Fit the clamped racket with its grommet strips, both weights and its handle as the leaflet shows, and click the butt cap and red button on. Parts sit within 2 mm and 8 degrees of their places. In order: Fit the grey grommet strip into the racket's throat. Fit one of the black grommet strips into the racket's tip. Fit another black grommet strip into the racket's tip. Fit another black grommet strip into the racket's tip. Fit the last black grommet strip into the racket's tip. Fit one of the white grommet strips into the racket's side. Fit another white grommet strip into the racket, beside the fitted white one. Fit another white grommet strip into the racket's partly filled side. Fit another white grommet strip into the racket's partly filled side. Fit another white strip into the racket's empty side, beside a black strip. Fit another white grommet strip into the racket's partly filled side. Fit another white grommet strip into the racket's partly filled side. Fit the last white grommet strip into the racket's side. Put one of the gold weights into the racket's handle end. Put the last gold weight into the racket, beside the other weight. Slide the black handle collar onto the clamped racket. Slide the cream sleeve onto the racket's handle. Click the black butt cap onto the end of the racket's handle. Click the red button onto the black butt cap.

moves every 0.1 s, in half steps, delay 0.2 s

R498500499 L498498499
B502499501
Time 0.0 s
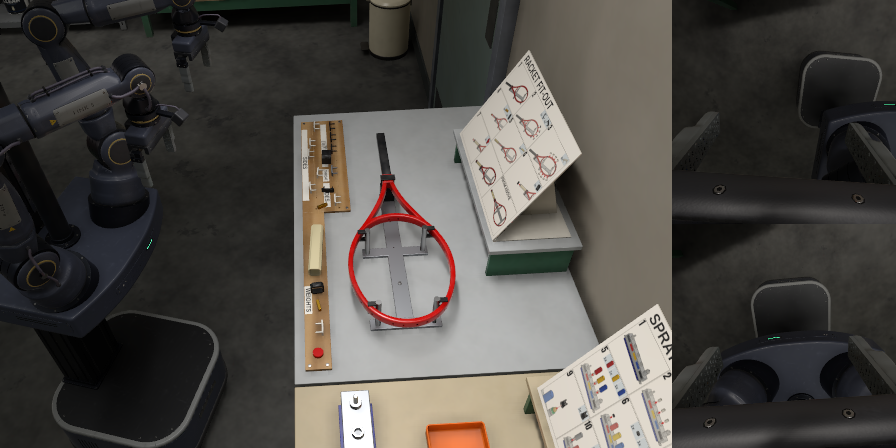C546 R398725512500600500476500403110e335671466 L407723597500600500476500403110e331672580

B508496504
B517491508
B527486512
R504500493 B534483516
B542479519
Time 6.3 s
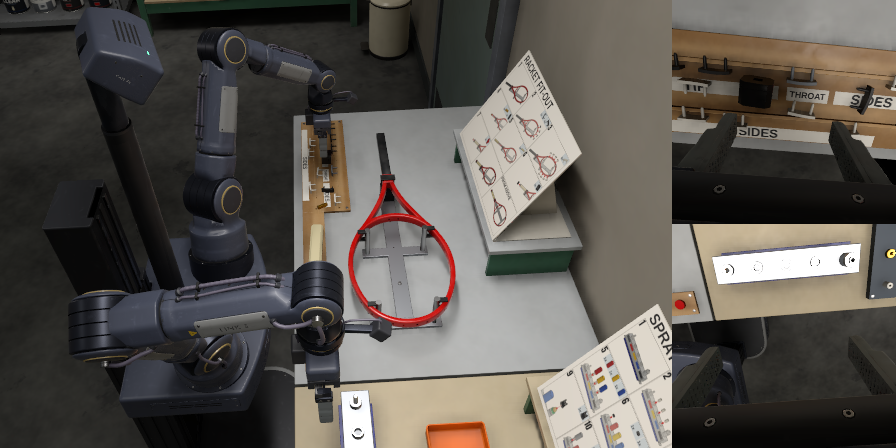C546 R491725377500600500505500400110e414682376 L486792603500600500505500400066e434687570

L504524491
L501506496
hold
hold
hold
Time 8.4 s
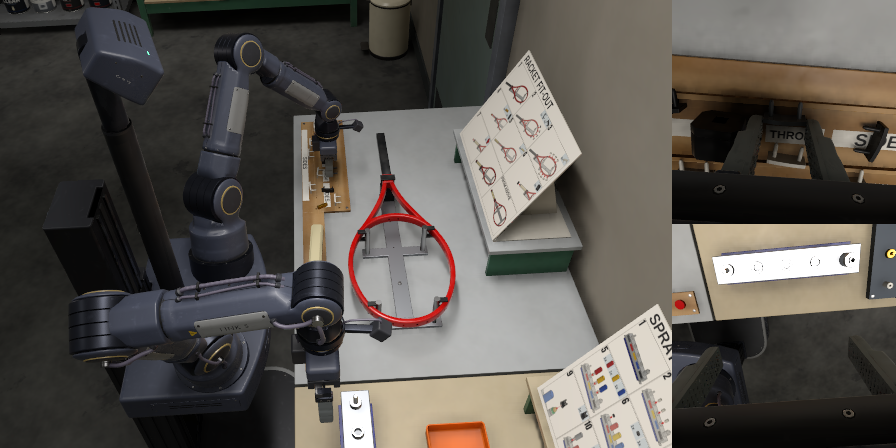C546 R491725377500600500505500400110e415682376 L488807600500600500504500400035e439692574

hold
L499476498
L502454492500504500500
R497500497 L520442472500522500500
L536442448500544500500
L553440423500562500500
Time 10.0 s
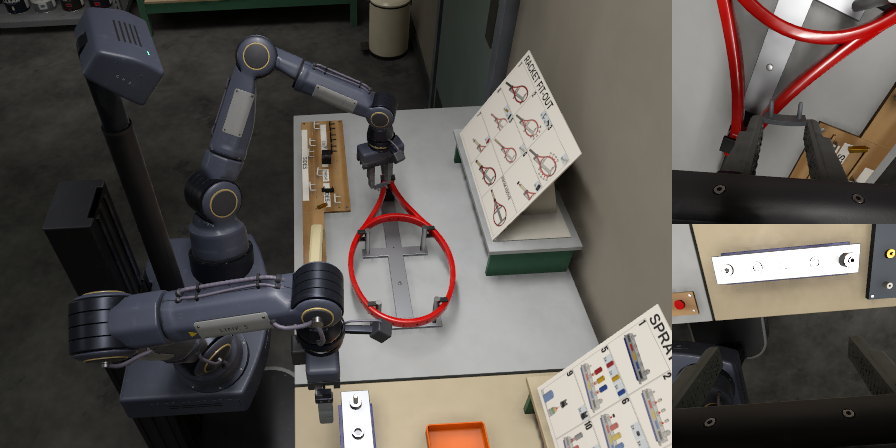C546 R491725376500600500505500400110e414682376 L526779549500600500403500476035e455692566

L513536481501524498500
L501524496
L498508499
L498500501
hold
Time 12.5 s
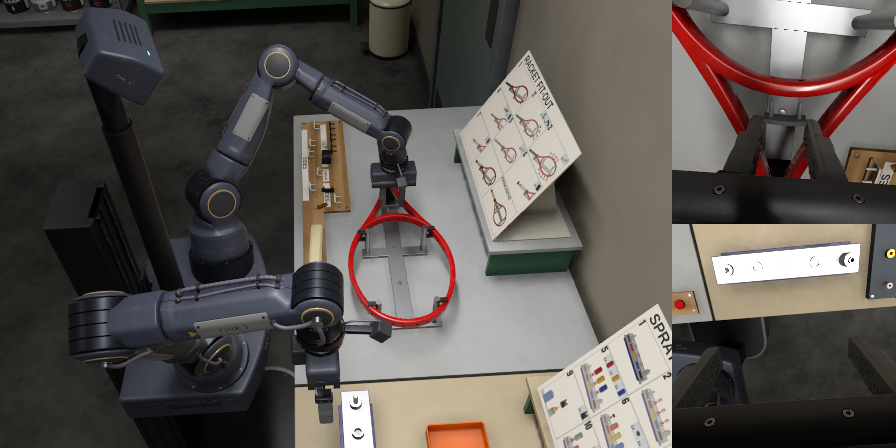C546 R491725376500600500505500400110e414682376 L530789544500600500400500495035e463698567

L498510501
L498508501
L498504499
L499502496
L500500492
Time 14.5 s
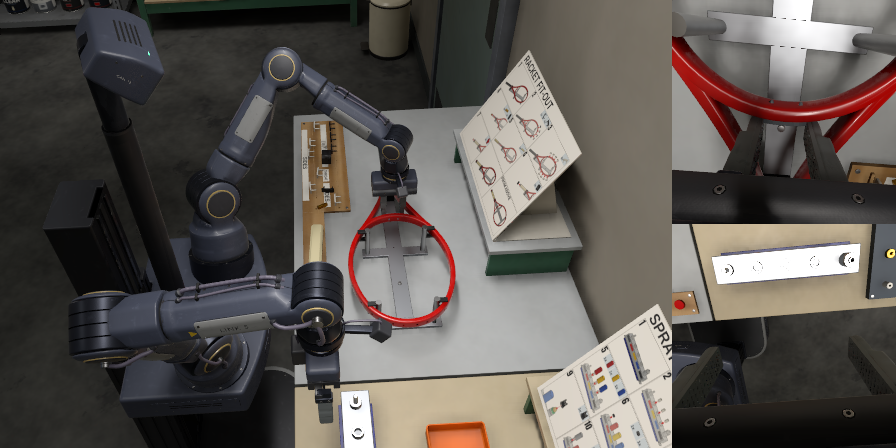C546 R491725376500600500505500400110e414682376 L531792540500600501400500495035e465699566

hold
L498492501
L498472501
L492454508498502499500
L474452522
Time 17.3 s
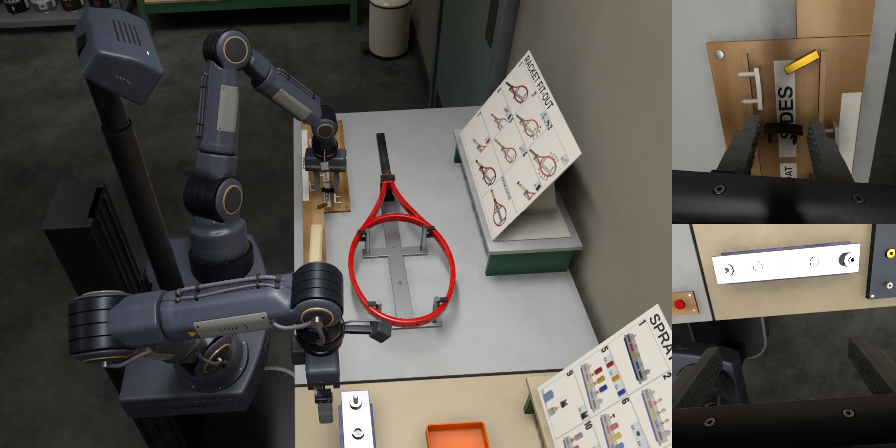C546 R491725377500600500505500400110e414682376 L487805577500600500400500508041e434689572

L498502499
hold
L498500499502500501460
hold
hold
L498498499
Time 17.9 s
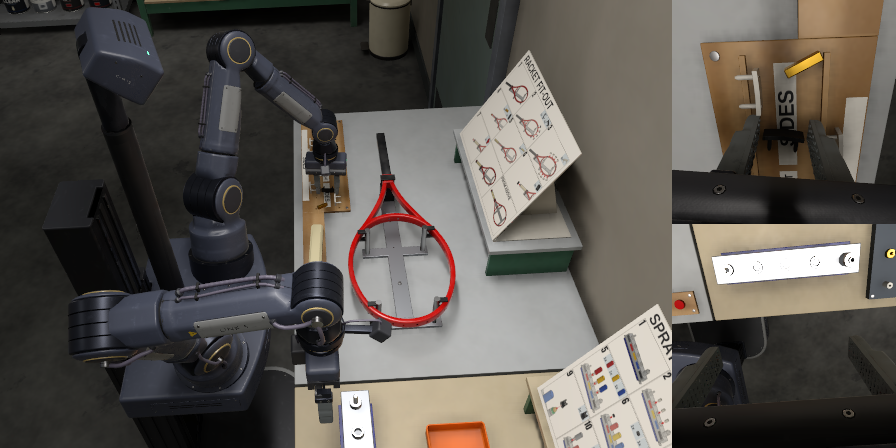C546 R491725376500600500505500400110e414682376 L487807577500600500400500508041e436690572

hold
hold
hold
hold
L498474499
L502448494500498500500
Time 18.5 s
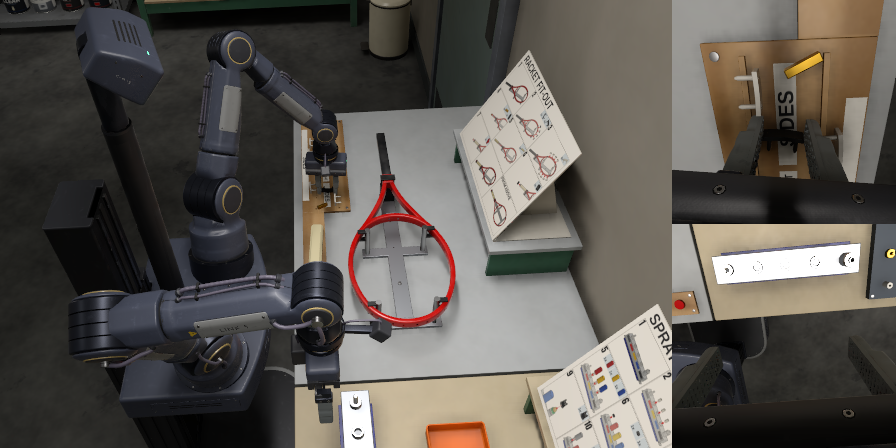C546 R491725376500600500505500400110e414682376 L487807577500600501400500508035e436689572

L513428473500492500500
L528424447498486499500
L542426426498482499500
L551438410500482500500e510492486
L557446399500480500500
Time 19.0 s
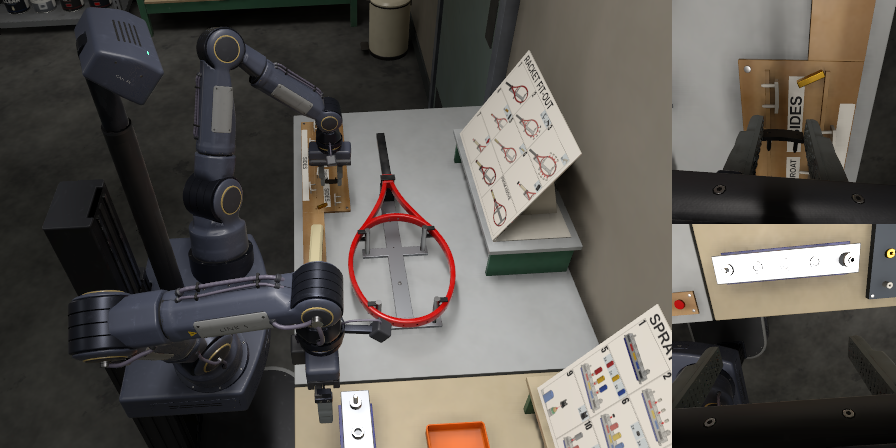C546 R491725376500600500505500400110e414682376 L493790568500600500400500499035e431682563

L558456397498480499500
L558462395498480499500
L561466392500480500500
L561470392500480500500
L561472392498480499500
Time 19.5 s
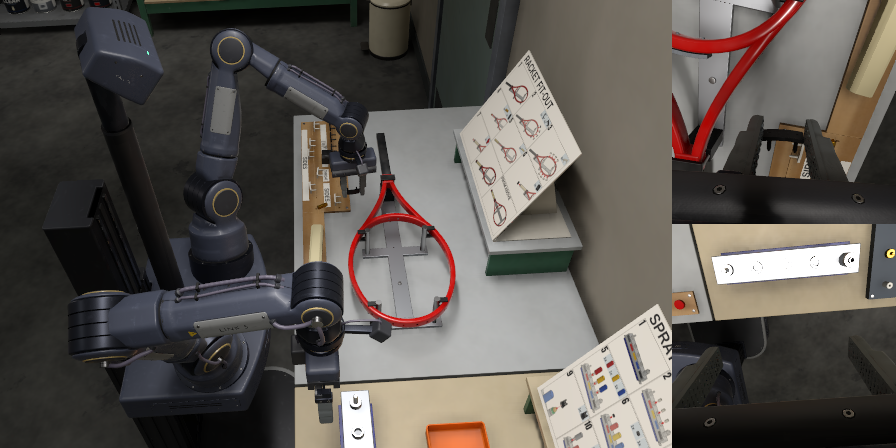C546 R491725376500600500505500400110e414682376 L508778541500600501402500481035e442684563

L559476393498480499500
L559480393500480500500
L562484390501480498500
L562486390501480498500e586532448
L559490392499480498500
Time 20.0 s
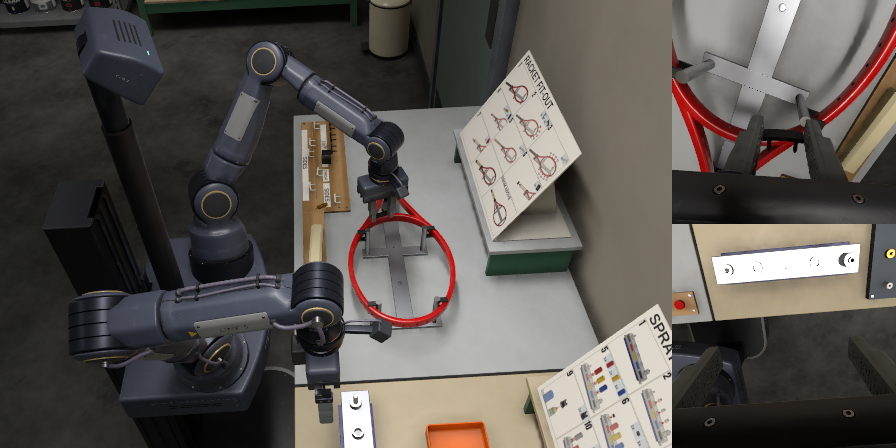C546 R491725376500600500505500400110e414682376 L525773512499600501407500463035e464690554

L561494394499480498500
L561498394498480499500
R498498501 L562502390500480500500
L559510392501482498500
L560518390501480498500
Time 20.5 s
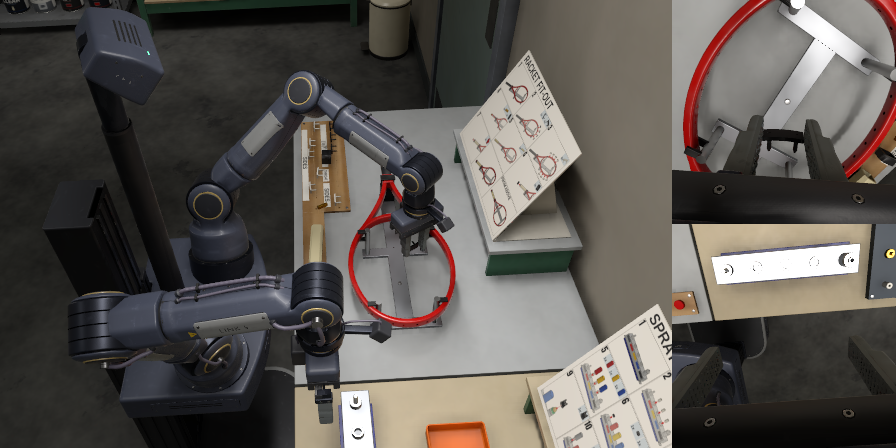C546 R491725376500600500505500400110e414682376 L542772483499600500415499447035e485700534

L558530397499480498500
L556542405499482498500
L544558427499484498500
L530570450501484498500
L512564476499490498500
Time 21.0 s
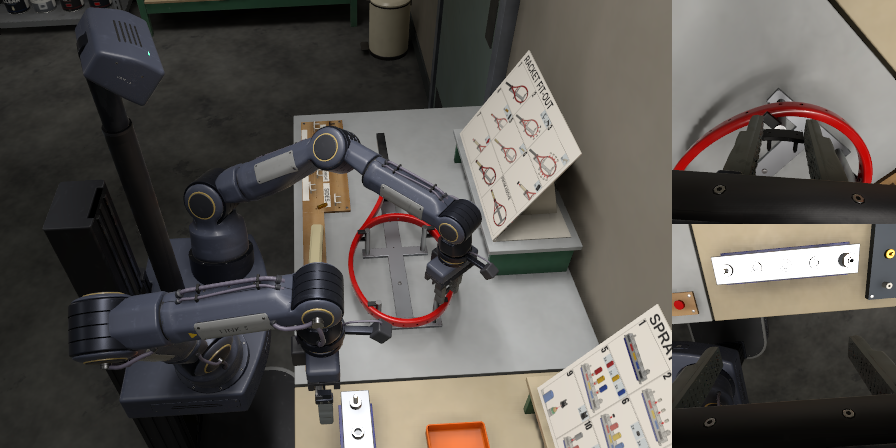C546 R491725376500600500505500400110e414682376 L557781456499600500426500433035e496718506

L501548498499496498500
L497524505
hold
L497500503
hold
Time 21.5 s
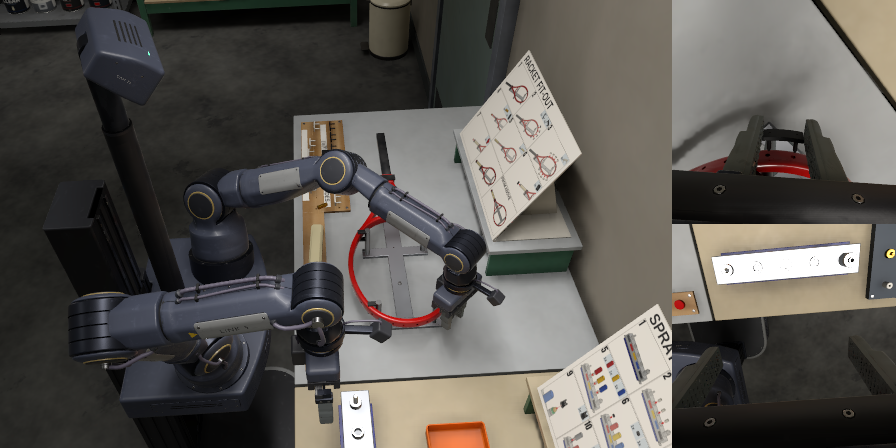C546 R491725376500600500506500400110e414682376 L558792453500600500429500430035e498723503

hold
L499498502
hold
hold
hold
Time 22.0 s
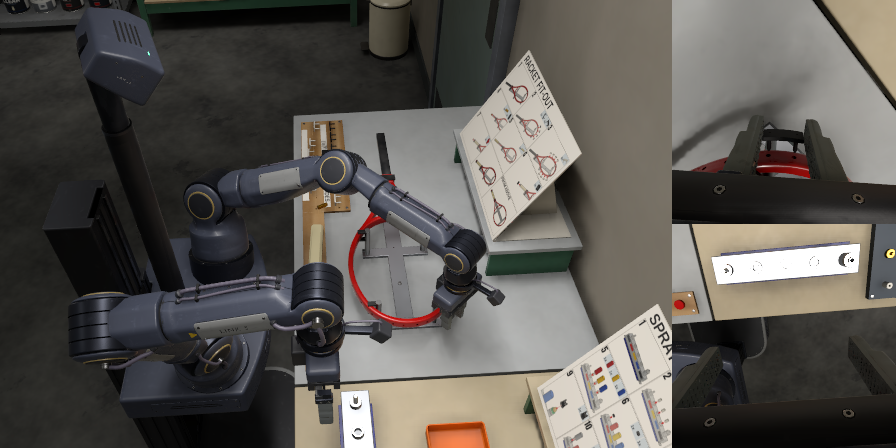C546 R491725376500600500505500400110e414682376 L558792453500600500429500430035e498723503

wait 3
L495498503501500502500
L494498507
L492498508e503502511
L491496510
L489498510
L489498510
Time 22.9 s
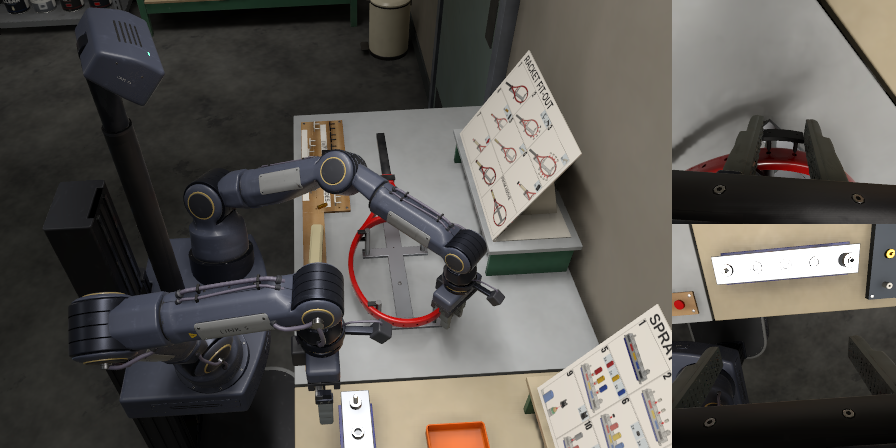C546 R491725376500600500505500400110e414682376 L557792455499600501429500430035e498723505

L489498512
L489498512
L489498510
L492498508
hold
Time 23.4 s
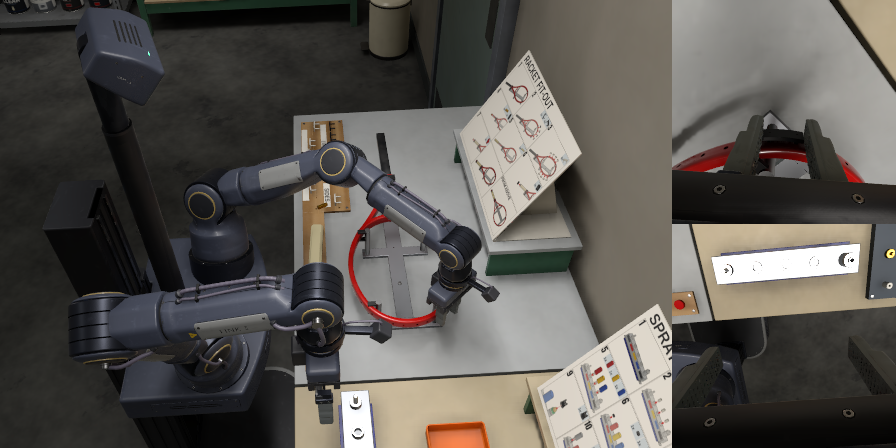C546 R491725376500600500505500400110e414682376 L555792457499600501429500430035e498720508

hold
L495498505500500500510
L495498505500500500506
hold
hold
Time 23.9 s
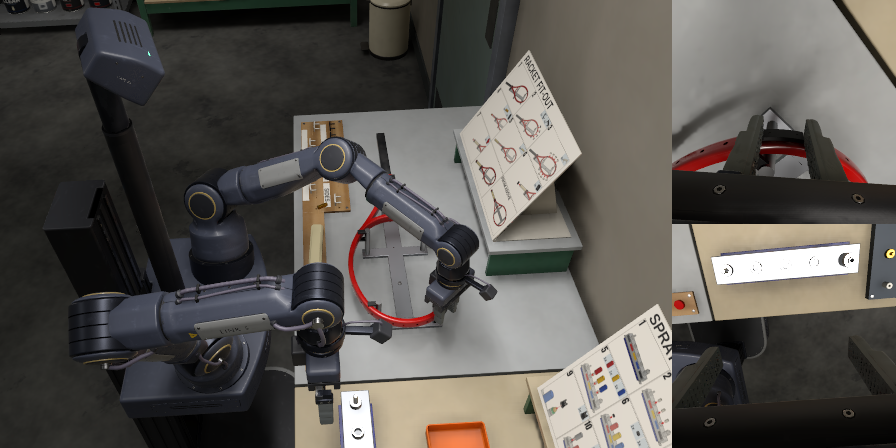C546 R491725376500600500505500400110e414682376 L555792457500600500429500430035e498719509

hold
hold
L499496502
L500478500
L502460501
L494456521500498500500
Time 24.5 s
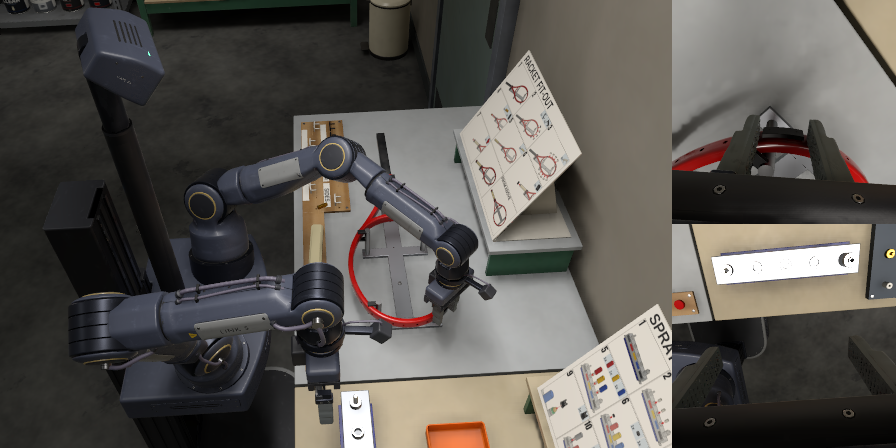C546 R491725376500600500505500400110e414682376 L555792457499600500429500430041e497719509

L483466549500494500503
L472474584500490500500
L463480608500488500500
L458486621500486500500
L455490625500486500500e453454599
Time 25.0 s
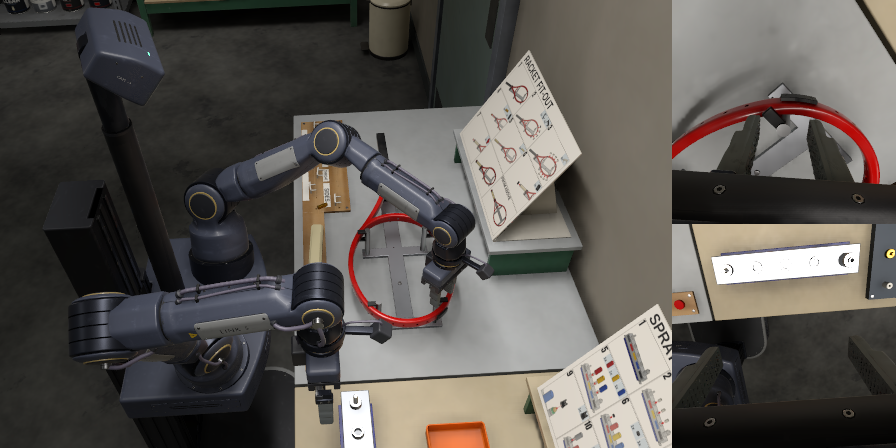C546 R491725376500600500506500400110e414682376 L551783469500600501433500426044e492708523

L456492621499486502500e451464591
L455494625499486502500e445464585
L455496625500486500500e439466575
L455498623500486500500e437470568
L457500623502486501500e437474560
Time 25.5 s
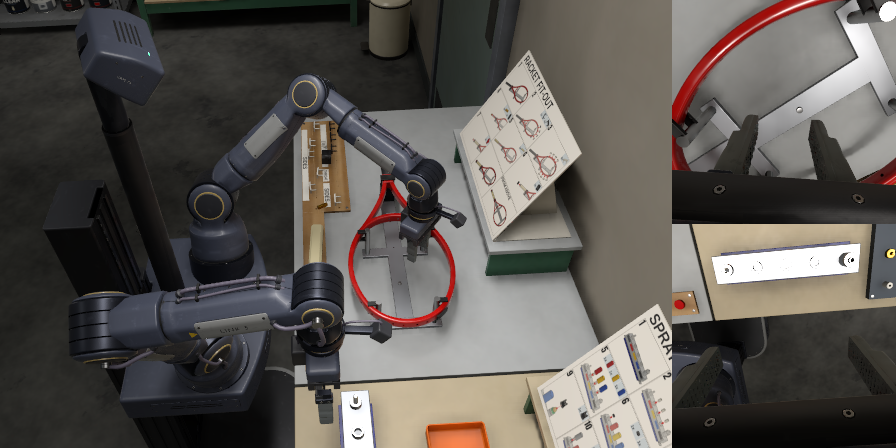C546 R491725376500600500505500400110e414682376 L540781501500600500443500418044e477697547

L457500623502486501500
L456502619500486500500
L455502625500486500500
L455502623500486500500
L456502621499486502500
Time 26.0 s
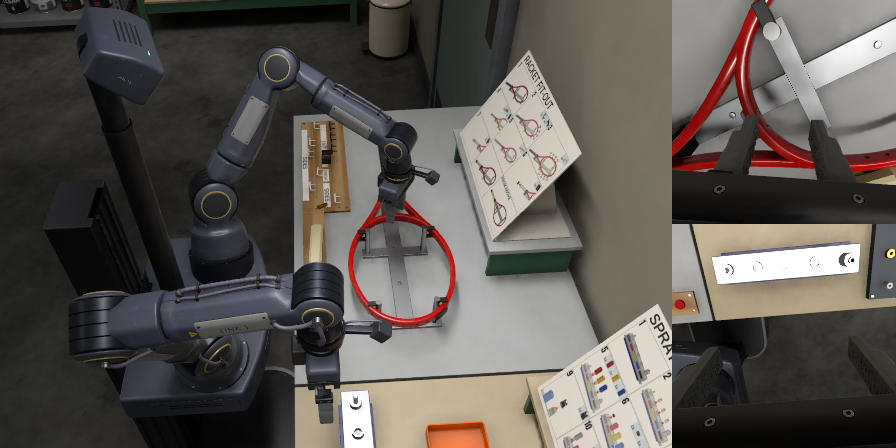C546 R491725376500600500505500400110e414682376 L529781534500600500454500411044e460690560

L456504621499486502500
L458506621500486500500
L458506621501486498500
L455506623502486501500e465504524
L456508619502486501500
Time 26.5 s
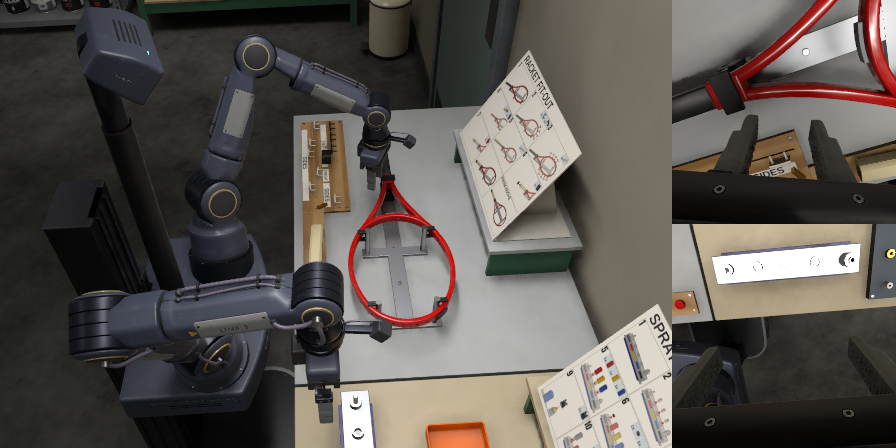C546 R491725376500600500505500400110e414682376 L518783566500600500465500406044e447688566

L455510623500484500500
L455510623500484500500
L456512621500486500500
L456512619502486501500
L456514621502486501500
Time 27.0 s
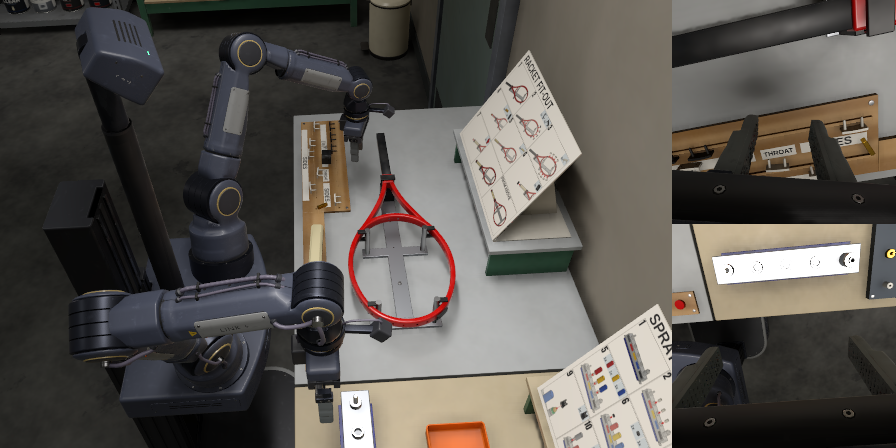C546 R491725377500600500505500400110e414682376 L506785598500600500478500402044e442691573

L458516619501486498500
L456520621501486498500
L456522619502486501500
L458524613502486501500e501562550
L460530605500486500500
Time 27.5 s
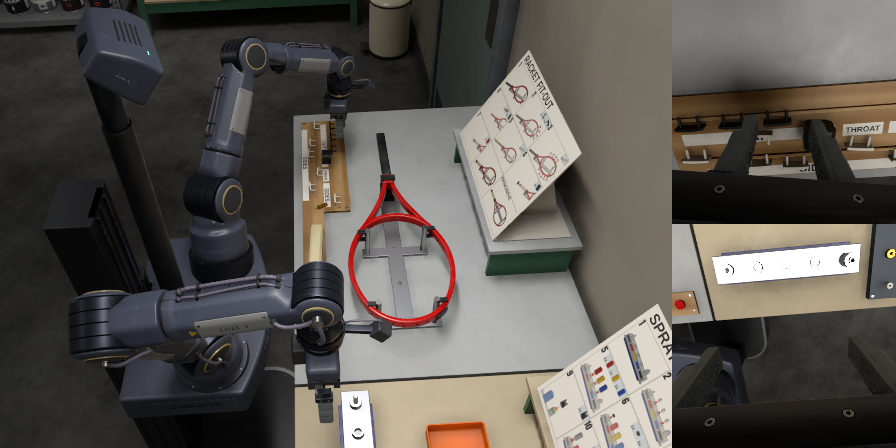C546 R491725377500600500505500400110e414682376 L495790630500600500491500400044e442702583

L465534594501488498500
L476534568502492499500
L485532540502494501500
L494520515
L497506503
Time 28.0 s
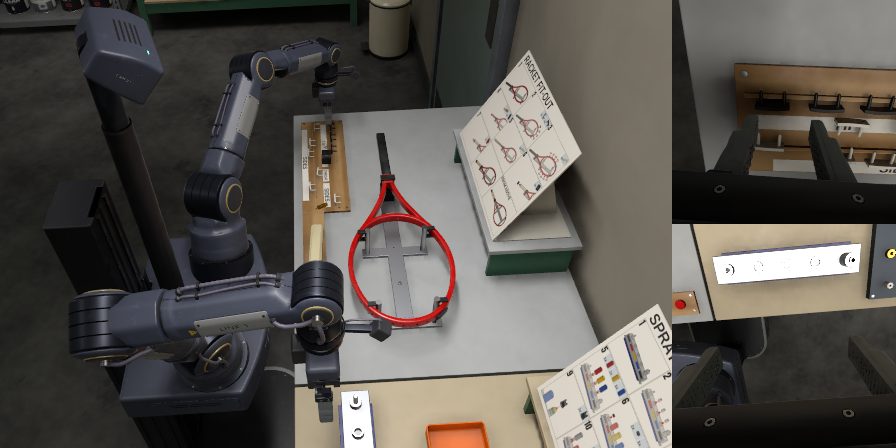C546 R491725377500600500505500400110e414682376 L487799654500600500501500400044e443718593

hold
hold
hold
hold
hold
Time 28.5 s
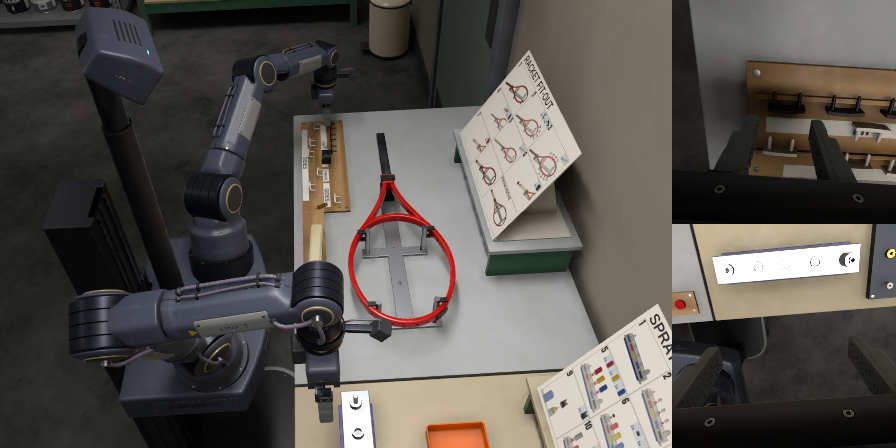C546 R491725377500600500505500400110e414682376 L486801655500600500502500400044e443719593

L499496496
hold
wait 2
L499514498500496500500
L497530497501494498500
L497532497
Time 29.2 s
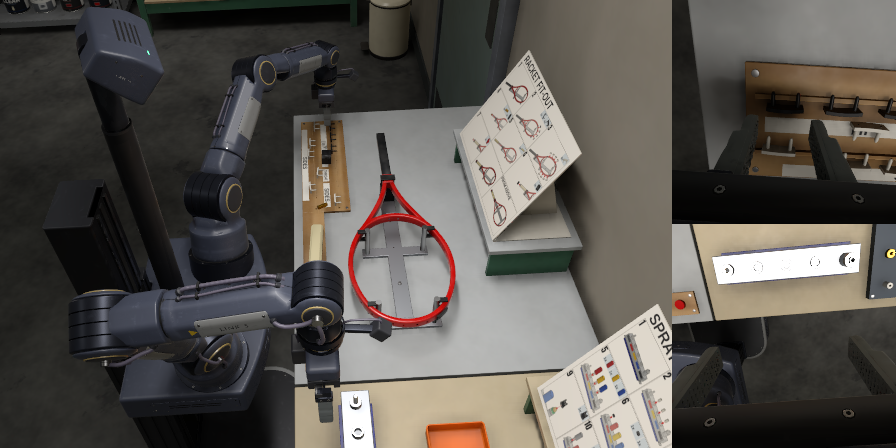C546 R491725377500600500505500400110e414682376 L487801655500600500502500400044e444719593

L498520499500498500500
L501510498
hold
hold
L498496499500500500460
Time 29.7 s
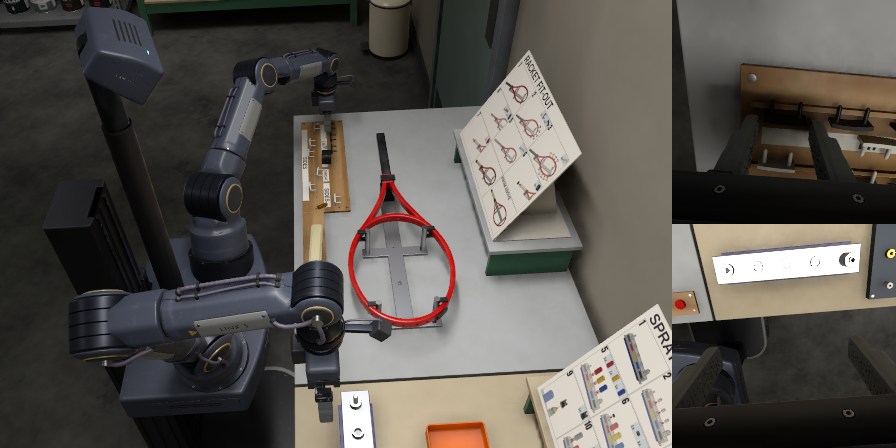C546 R491725377500600500505500400110e414682376 L487807654500600500505500400044e444721594

L498496499500500500460
L498498499500500500460
hold
hold
L499496498501500498490
L499496498501500498490
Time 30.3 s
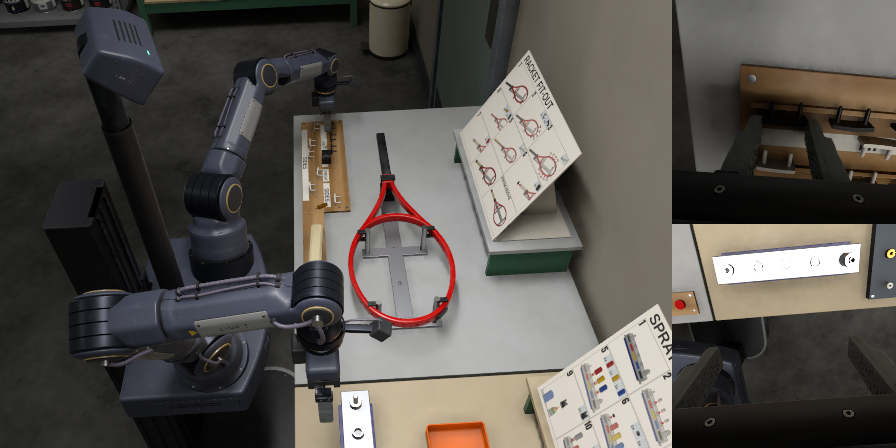C546 R491725377500600500505500400110e414682376 L486807654500600500505500400035e444721594

L499498498500500500490
hold
L498498499
hold
hold
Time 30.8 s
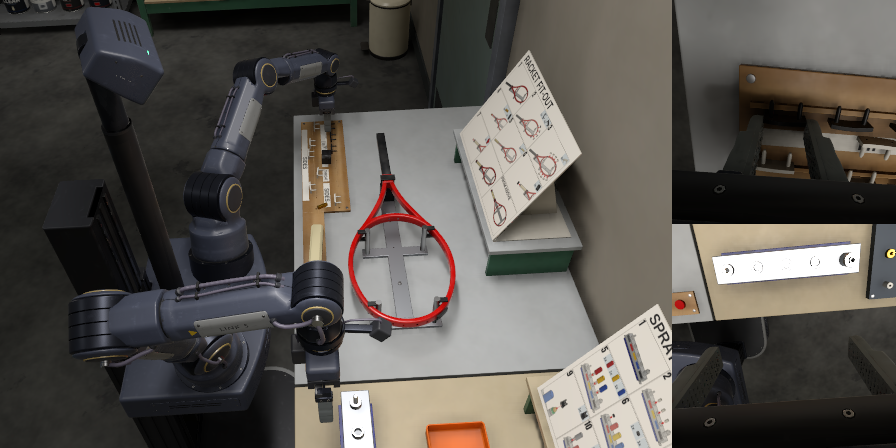C546 R491725377500600500505500400110e414682376 L486807654500600500505500400035e444721594

hold
L499476496
L501454488500498500500
L509446459500490500500
L517454426500482500500
L527460397500476500500
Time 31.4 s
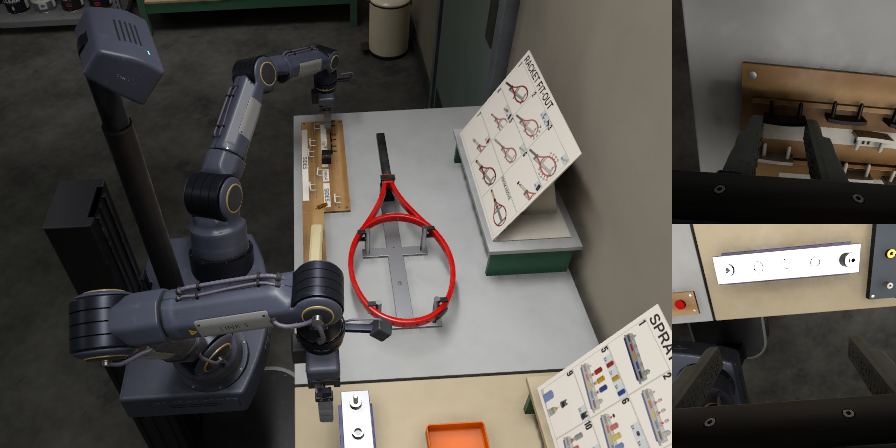C546 R491725377500600500505500400110e414682376 L487801653500600500507500400035e443715592

L530464380500472500500
L532468370500468500500
L532470372500468500500
L534474370498468499500e494450451
L534476368498468499500
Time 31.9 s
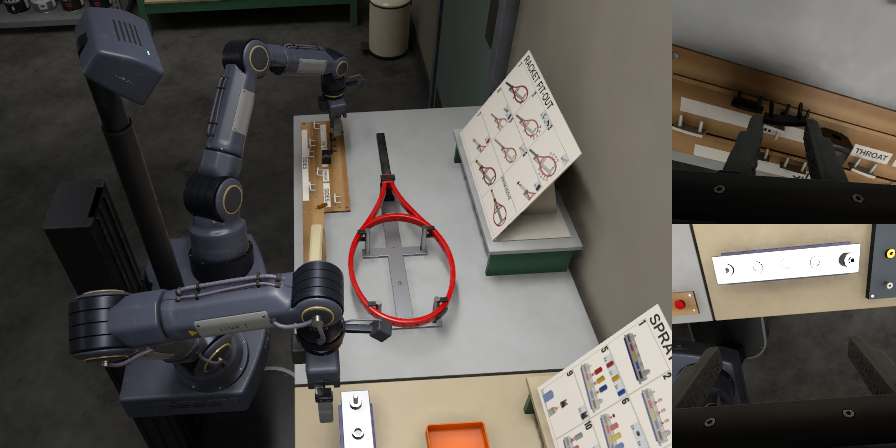C546 R491725377500600500505500400110e414682376 L495792624500600501531501405035e442695577

L532478370498468499500
L532478370498468499500
L534478368498468499500
L534480368500468500500
L533482372499468502500
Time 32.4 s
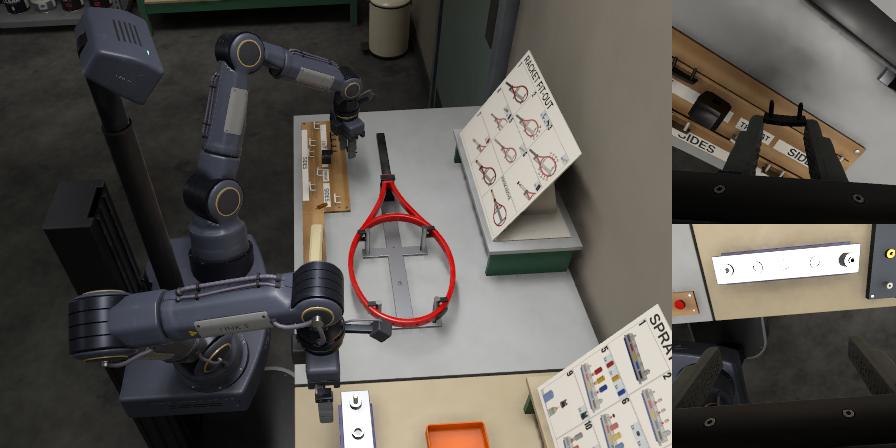C546 R491725377500600500505500400110e414682376 L504786590500600500557500418035e442686565

L534484368498468499500
L533486372498468499500
L532486370498468499500e530500479
L534486370500468500500
L534486368500466500500
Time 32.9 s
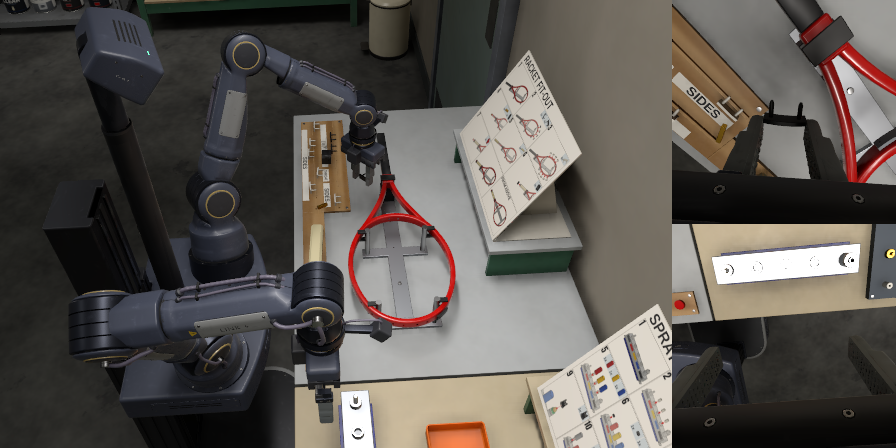C546 R491725376500600500505500400110e414682376 L514782555500600500578500437035e447683557

L534488368498468499500
L533490368498468499500
L533490368499468498500
L534492370501468498500
L533494372500468500500e561518440
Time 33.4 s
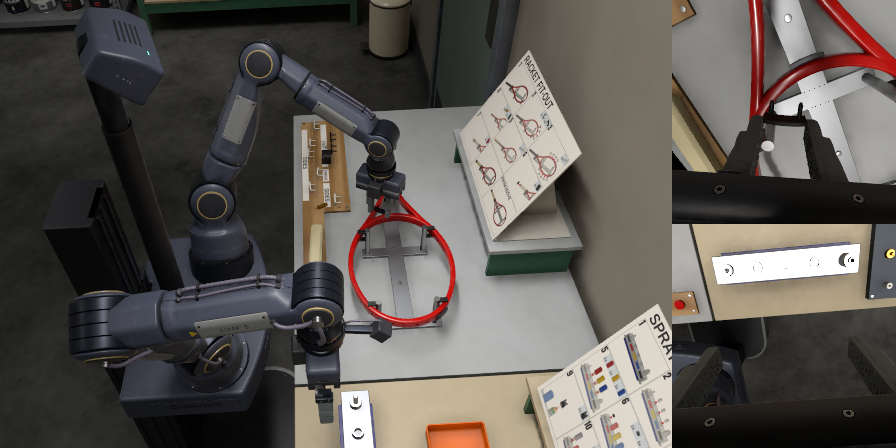C546 R491725376500600500505500400110e414682376 L523779521500600500593501463035e461684547

L534496368498468499500e561524433
L533498372498468499500e555524425
L533498372499468498500e551528414
L533502372499468498500e549534409
L533506372500468500500e546542404
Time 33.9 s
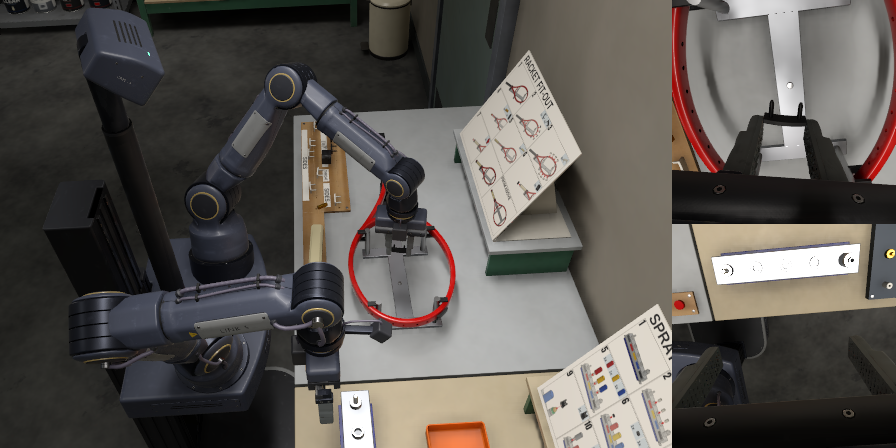C546 R491725376500600500505500400110e414683376 L533778486499600500600501491035e476690527

L534512370500468500500e544550396
L532520376499470498500e538558396
L526534393499472498500e528560408
L521544419499476498500e524560426
L512546456499486498500
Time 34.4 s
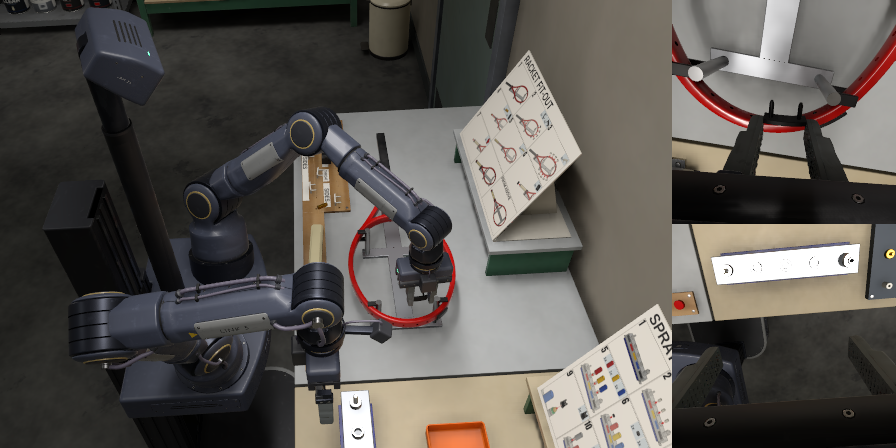C546 R491725376500600500505500400110e414683376 L542782452499600500598500520035e487704501

L503542490498494499500
L499526504
hold
hold
L497498503501500498500
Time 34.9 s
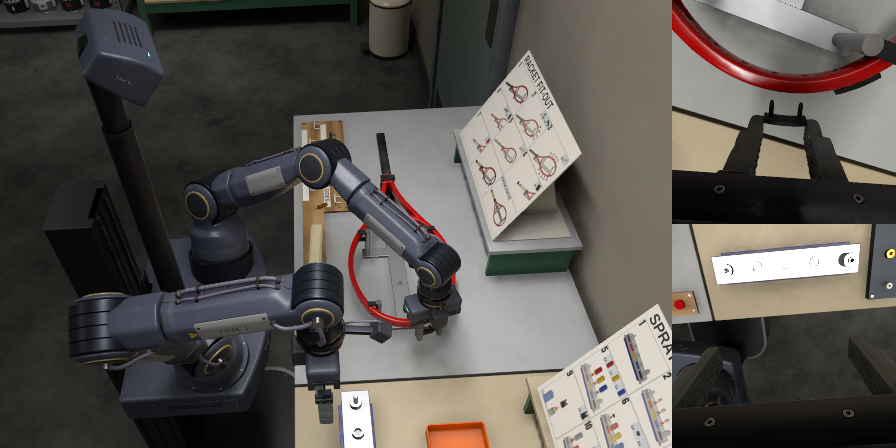C546 R491725376500600500506500400110e414683376 L544792444500600500596500529035e489710495

hold
hold
hold
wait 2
L499500504
hold
